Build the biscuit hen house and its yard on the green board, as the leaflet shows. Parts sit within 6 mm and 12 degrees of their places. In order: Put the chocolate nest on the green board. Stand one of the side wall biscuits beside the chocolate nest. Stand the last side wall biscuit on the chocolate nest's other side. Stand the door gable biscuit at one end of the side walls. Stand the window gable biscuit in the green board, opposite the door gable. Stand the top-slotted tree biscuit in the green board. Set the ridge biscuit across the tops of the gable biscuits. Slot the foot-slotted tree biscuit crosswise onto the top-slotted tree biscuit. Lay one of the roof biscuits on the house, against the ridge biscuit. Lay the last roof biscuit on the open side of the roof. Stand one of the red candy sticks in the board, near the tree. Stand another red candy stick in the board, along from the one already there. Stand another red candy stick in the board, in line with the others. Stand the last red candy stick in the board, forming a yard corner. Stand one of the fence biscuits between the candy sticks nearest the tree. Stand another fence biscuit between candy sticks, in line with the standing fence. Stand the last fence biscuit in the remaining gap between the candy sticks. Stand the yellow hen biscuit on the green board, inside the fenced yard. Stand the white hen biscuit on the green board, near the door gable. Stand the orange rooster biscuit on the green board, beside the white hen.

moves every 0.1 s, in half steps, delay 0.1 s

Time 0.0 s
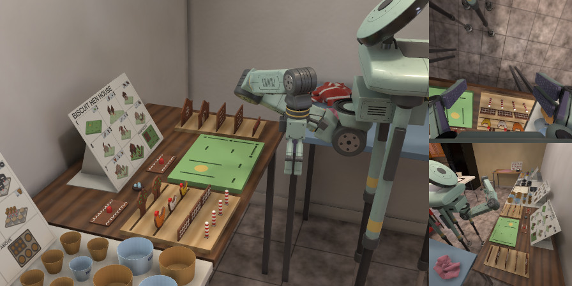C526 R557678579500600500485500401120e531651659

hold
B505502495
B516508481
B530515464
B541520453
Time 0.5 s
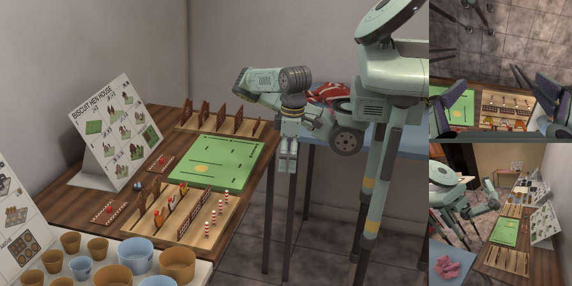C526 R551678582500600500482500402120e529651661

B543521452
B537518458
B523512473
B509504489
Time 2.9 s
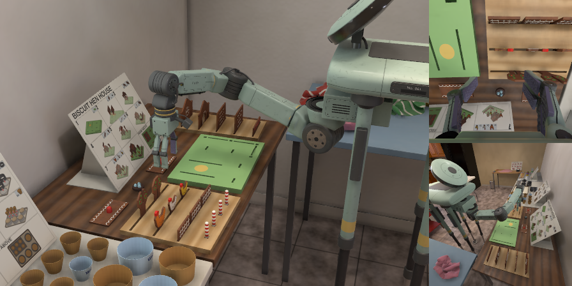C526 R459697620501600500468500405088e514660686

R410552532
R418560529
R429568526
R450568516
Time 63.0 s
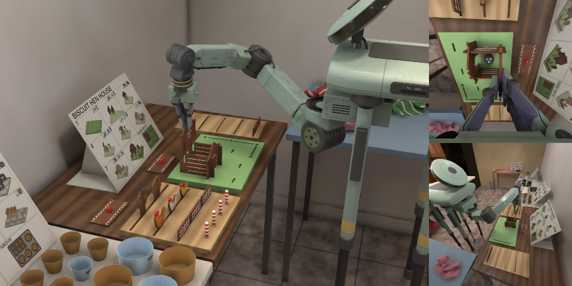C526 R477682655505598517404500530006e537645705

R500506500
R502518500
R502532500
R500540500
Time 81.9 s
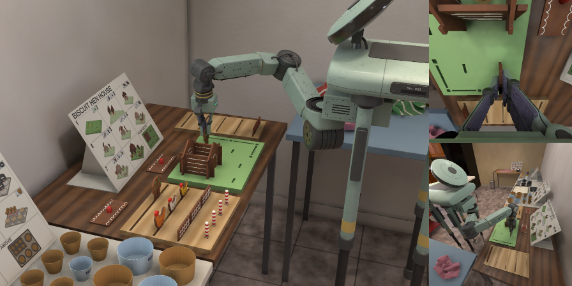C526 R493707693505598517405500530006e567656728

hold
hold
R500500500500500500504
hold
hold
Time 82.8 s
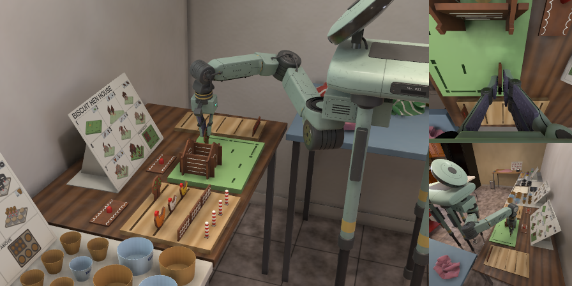C526 R493707693505598517405500530010e567656728

hold
hold
hold
hold
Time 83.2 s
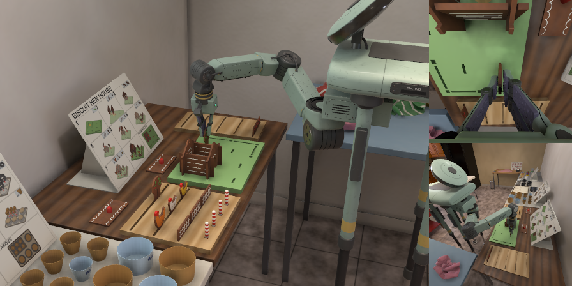C526 R493707693505598517405500530010e567656728

hold
hold
hold
hold
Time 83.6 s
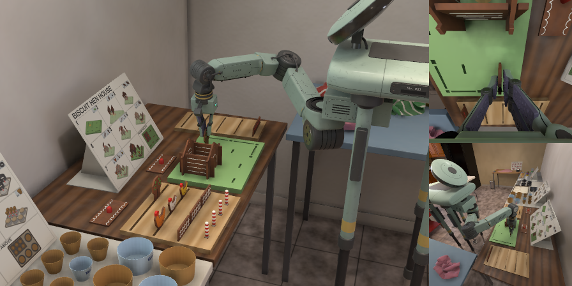C526 R493707693505598517405500530010e567656728

hold
R500476500500500500532
R502448500500500500535
R506420503
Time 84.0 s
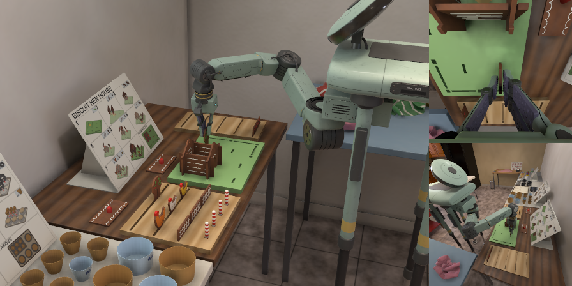C526 R493706693505598517405500530011e567655728

R515410512
R538422533
R560444553
R577470565
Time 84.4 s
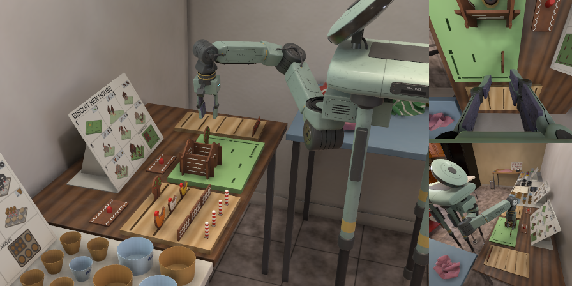C526 R498687698504599517405499530045e577648727

R581492568500498500500
R584508572e610502505
R582516572e609500497
R582524570e601516498
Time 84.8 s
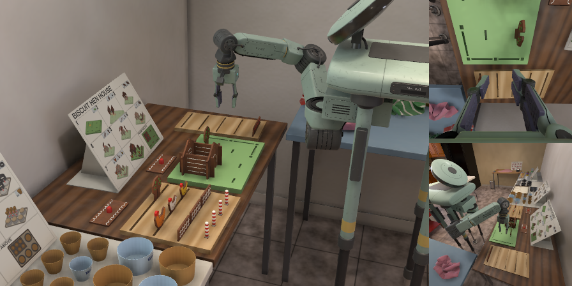C526 R516686713504599517404499529045e599650729

R579532568500498498500e598510487
R579542568e597514483
R573548561
R562564554e574530485
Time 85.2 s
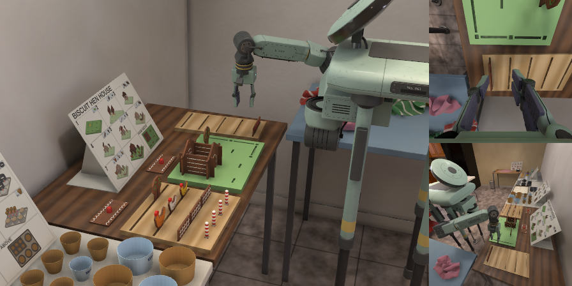C526 R533693727504598517404499528045e620656726

R547576542e559516481
R531574524e538516488
R515562510
R504534502
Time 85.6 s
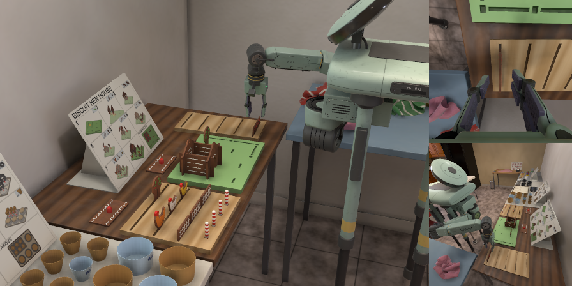C526 R542708735504599517404500528045e629660724

R500510502
hold
R500500500
R500502500500500500491
R500510500
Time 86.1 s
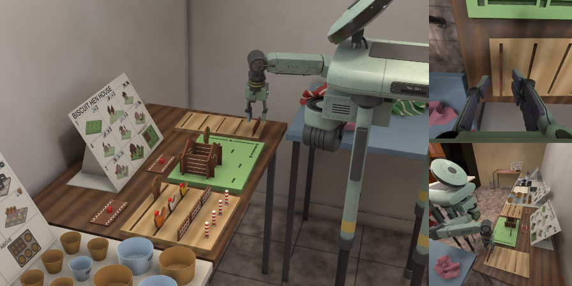C526 R542711735504598517404500528045e629661724

R498520500500500500488
R498524500
R498524502
R500522502
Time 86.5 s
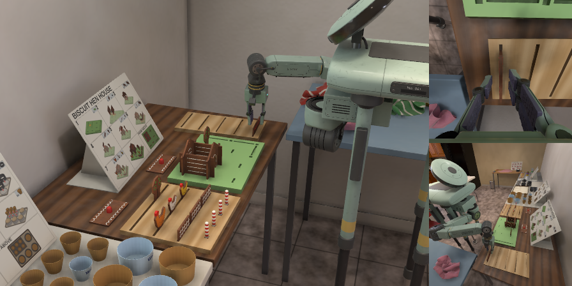C526 R542715735505598517404500528033e629663725

R500520500
R498516500
R498512502
R500506502
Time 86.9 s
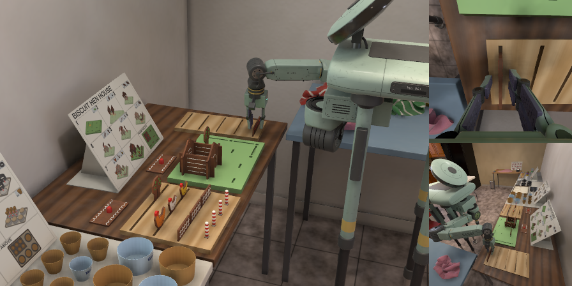C526 R542719735504598517404500528033e629665726

hold
hold
R500498500500500498509
R500498498500500498512
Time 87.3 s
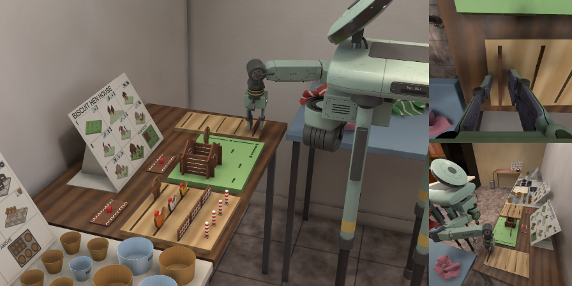C526 R542720735505598517404500528033e629665726

R500498498500500500500
R500498500
hold
R500502500
hold
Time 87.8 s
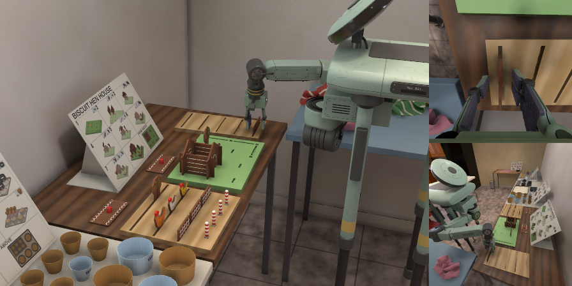C526 R542719735505598517404500528044e629664726

R500502500
hold
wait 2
R500500500500500500491
R500498500500500500488
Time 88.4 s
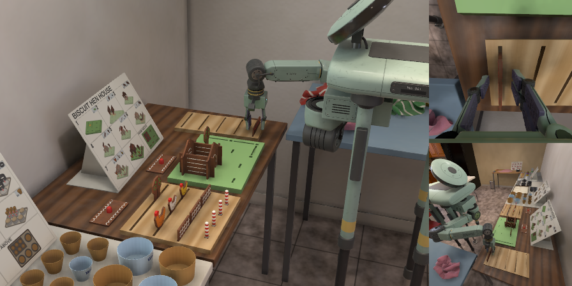C526 R542720735505598517404500528045e629664726

hold
R500498500
hold
hold
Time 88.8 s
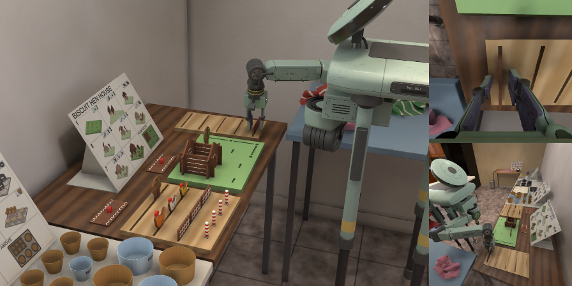C526 R542720735505598517404500528033e629664726

R500502500
hold
R500502500
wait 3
R500500500500500500509
R500498500500500500512
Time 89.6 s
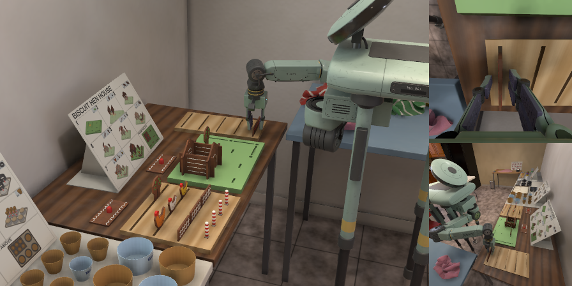C526 R542720735505598517404500528033e629664726

hold
R500498500
hold
hold
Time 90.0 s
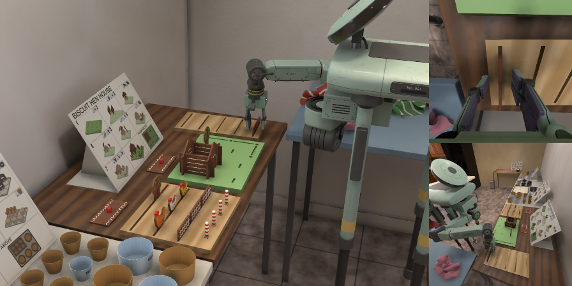C526 R542720735505598517404500528045e629664726

R500502500
hold
R500502500
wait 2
R500500500500500500491
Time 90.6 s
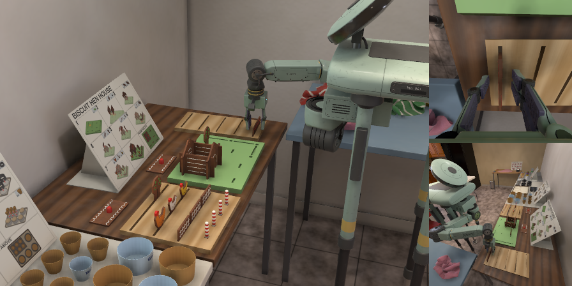C526 R542720735505598517404500528045e629664726

R500498500500500500488
hold
R500498500
hold
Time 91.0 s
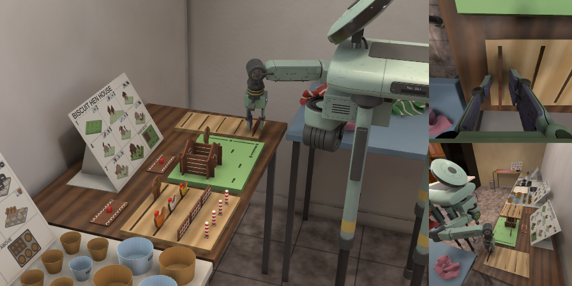C526 R542720735505598517404500528033e629664726

hold
R500502500
hold
R500502500
hold
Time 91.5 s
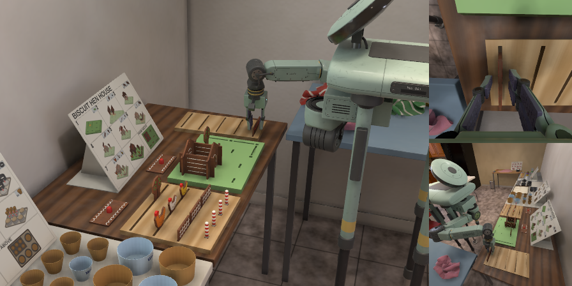C526 R542720735505598517404500528032e629664726

hold
R500500500500500500509
R500498500500500500512
hold
R500498500
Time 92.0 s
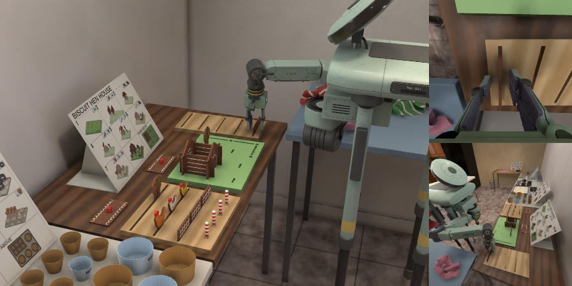C526 R542720735505598517404500528043e629664726

hold
hold
R500502500
hold
R500502500
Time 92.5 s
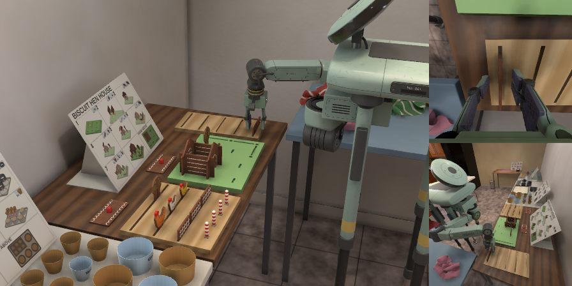C526 R542720735505598517404500528045e629664726

hold
hold
R500500500500500500491
R500498500500500500488
hold
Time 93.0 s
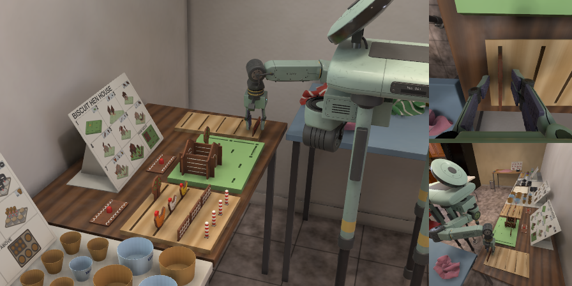C526 R542720735505598517404500528037e629664726

R500498500
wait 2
R500502500
hold
R500502500
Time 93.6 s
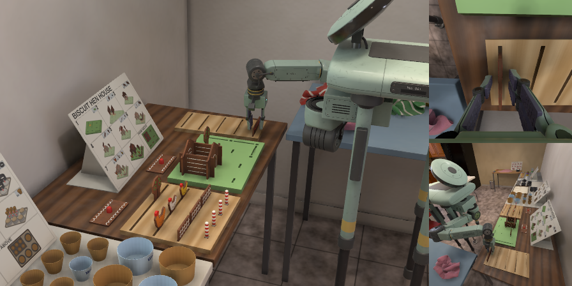C526 R542720735505598517404500528033e629664726

hold
hold
R500500500500500500509
R500498500500500500512
hold
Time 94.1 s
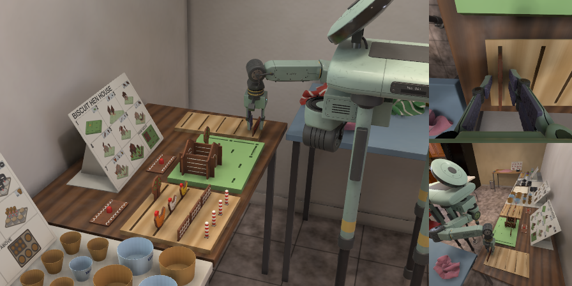C526 R542720735505598517404500528035e629664726

R500498500
hold
hold
R500502500
hold
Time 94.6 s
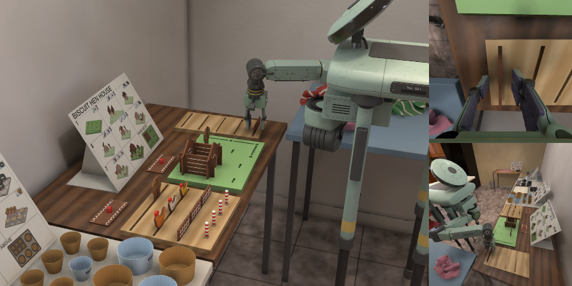C526 R542720735505598517404500528045e629664726

R500502500
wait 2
R500500500500500500491
R500498500500500500488
hold
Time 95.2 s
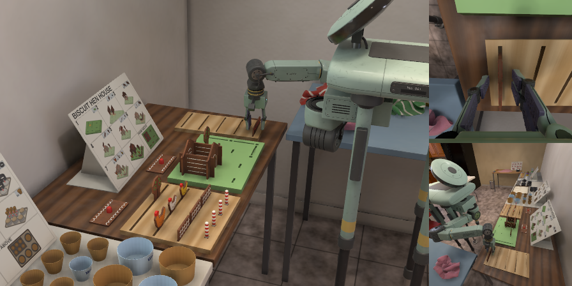C526 R542720735505598517404500528044e629664726

R500498500
hold
hold
R500502500
hold
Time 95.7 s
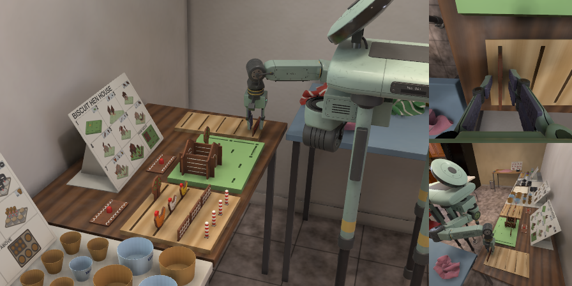C526 R542720735505598517404500528033e629664726

R500502500
hold
hold
R500500500500500500509
R500498500500500500512
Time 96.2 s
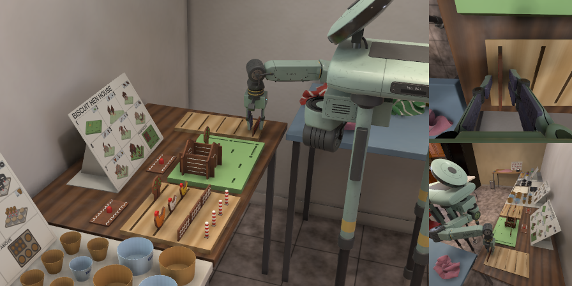C526 R542720735505598517404500528033e629664726

R500496500
hold
R500500500
R500502500
hold
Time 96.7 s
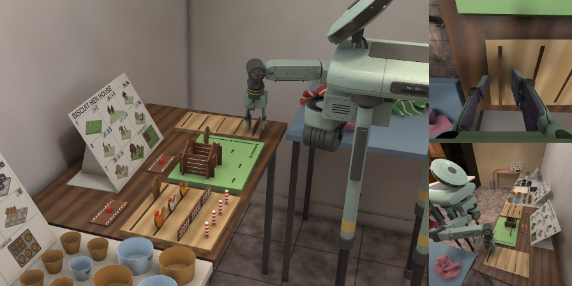C526 R542720735505598517404500528045e629664726

R500502500
hold
hold
hold
R500500500500500500491
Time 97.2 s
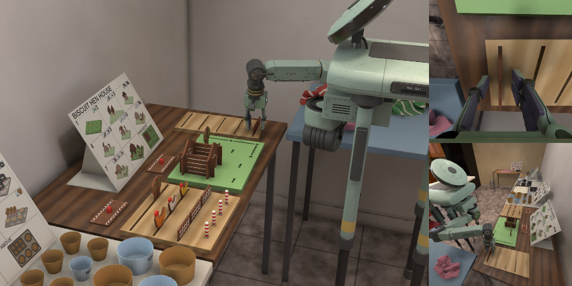C526 R542720735505598517404500528045e629664726

R500498500500500500488
hold
R500498500
hold
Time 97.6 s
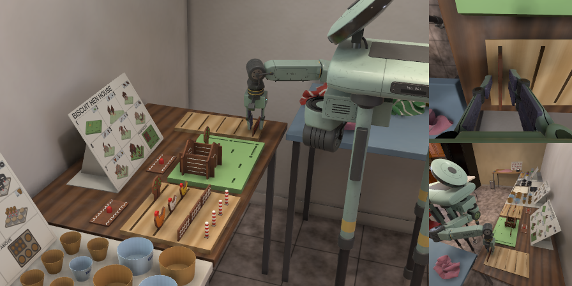C526 R542720735505598517404500528033e629664726

hold
R500502500
R500504500
hold
hold
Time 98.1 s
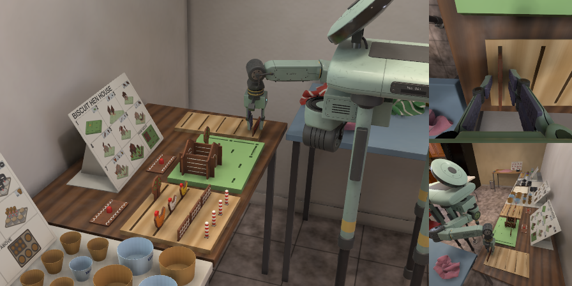C526 R542720735505598517404500528033e629664726

hold
R500498500500500500509
R500498500500500500512
R500498500
R500498500
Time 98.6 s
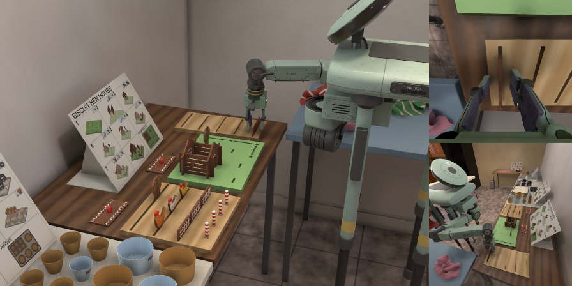C526 R542720735505598517404500528043e629664726

hold
hold
R500502500
R500504500
hold
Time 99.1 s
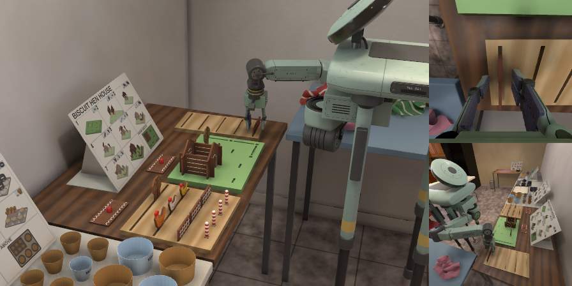C526 R542720735505598517404500528045e629664726

hold
hold
R500498500500500500491
R500498500500500500488
R500498500
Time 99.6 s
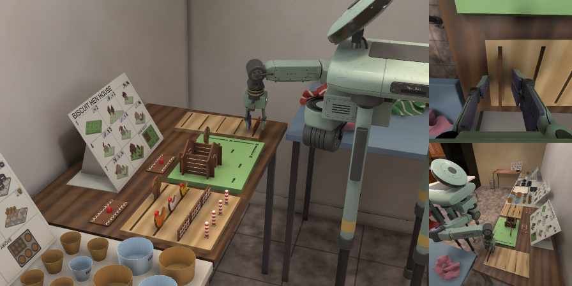C526 R542720735505598517404500528043e629664726

R500498500
hold
hold
R500502500
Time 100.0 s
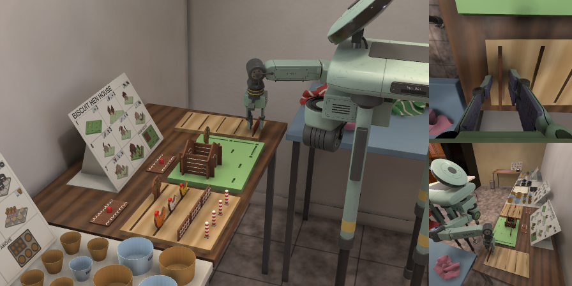C526 R542719735505598517404500528033e629664726

R500504500
hold
hold
hold
R500498500500500500509
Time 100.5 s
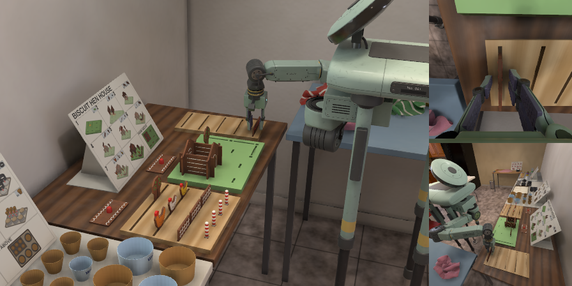C526 R542720735505598517404500528033e629664726

R500498500500500500512
R500498500
R500498500
hold
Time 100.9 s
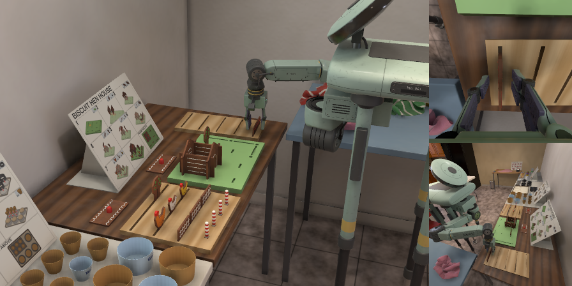C526 R542720735505598517404500528045e629664726

hold
R500502500
R500504500
hold
hold
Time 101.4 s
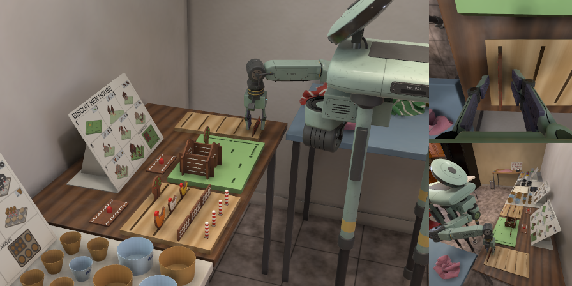C526 R542720735505598517404500528045e629664726

hold
R500498500500500500491
R500498500500500500488
R500498500
R500498500
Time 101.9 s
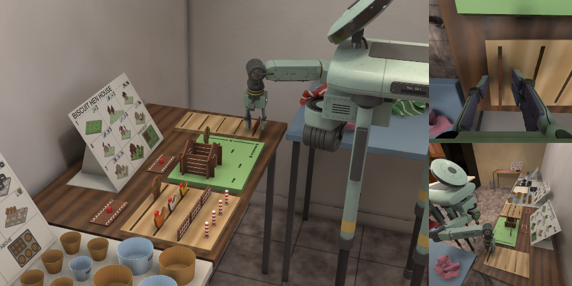C526 R542720735505598517404500528045e629664726

hold
hold
R500502500
R500504502
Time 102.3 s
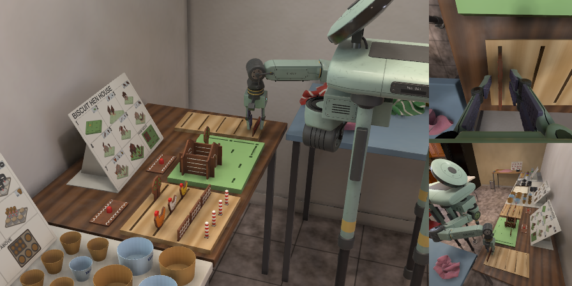C526 R542720735505598517404500528033e629664726

hold
R500500500
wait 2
R500500500500500500509
R500498500500500500512
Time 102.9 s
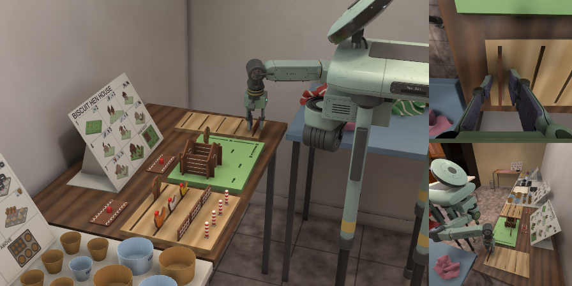C526 R542720735505598517404500528033e629664726

hold
R500498500
hold
hold
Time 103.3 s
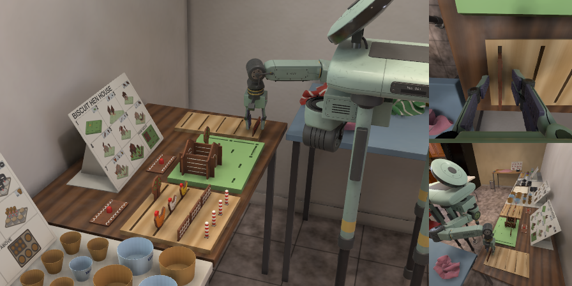C526 R542720735505598517404500528045e629664726

R500502500
R500504500
hold
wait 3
R500500500500500500463
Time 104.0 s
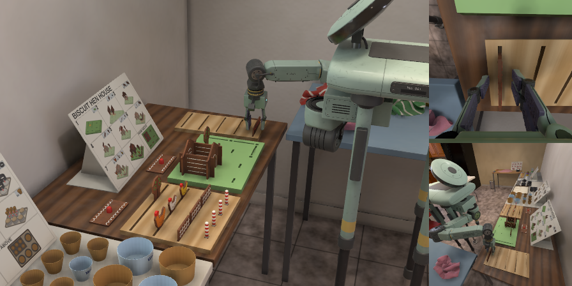C526 R542720735505598517404500528045e629664726

hold
hold
hold
hold
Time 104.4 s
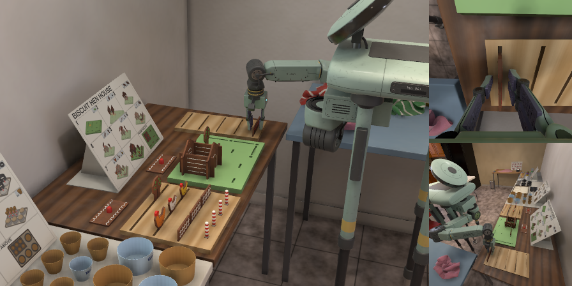C526 R542720735505599517404500528023e629664726

hold
hold
hold
hold
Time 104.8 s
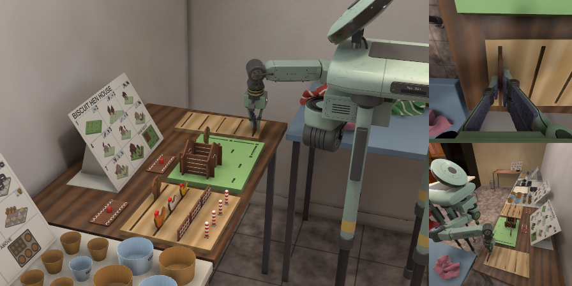C526 R542720735505598517404500528006e629664726

hold
R500480498
R495456493
R481442472
R465440452500504500500
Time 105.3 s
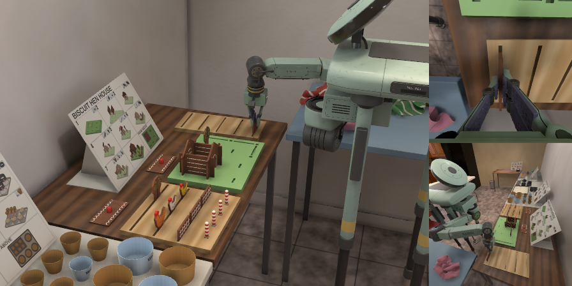C526 R541714734505599517404500528006e627660725

R467458454500518500500
R474474463500530500500
R476484465500536500500
R470482460500538500500e453484509
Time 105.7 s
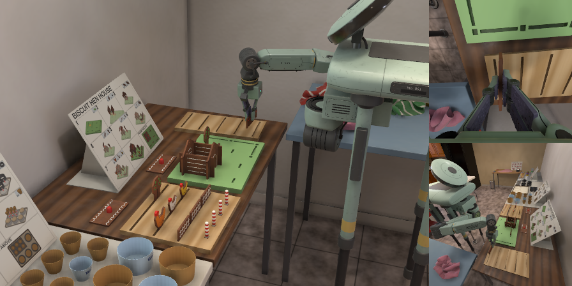C526 R534705725507598516410500543006e618652726

R465480452500536500500e444494514
R460478443498536500500e436498515
R457478439500536500500e430494512
R455478438500536502500e431484504
